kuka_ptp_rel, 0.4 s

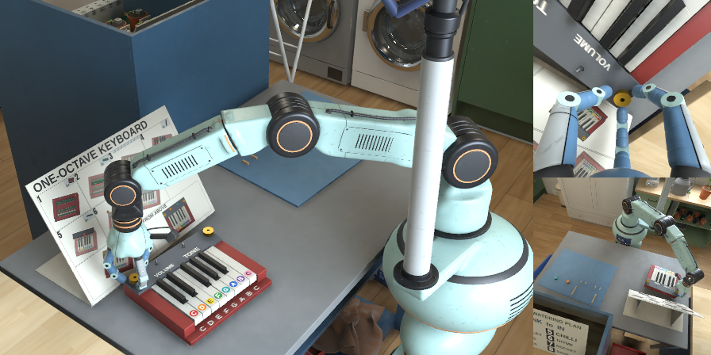R joints -54 67 44 -4 66 -52, 406 563 66, 1 0 -100, -30 95 0, 34, tips 0 -25 146, 22 12 147, -22 13 147. Torso joints 320. Base. Camera -574 1156 1140, 57 -58 -59, -71 -71 1

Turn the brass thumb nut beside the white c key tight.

PTP_REL {A1 0.08, A2 -0.31, A3 0.61, A4 0.22, A5 -0.50, A6 -51.38}
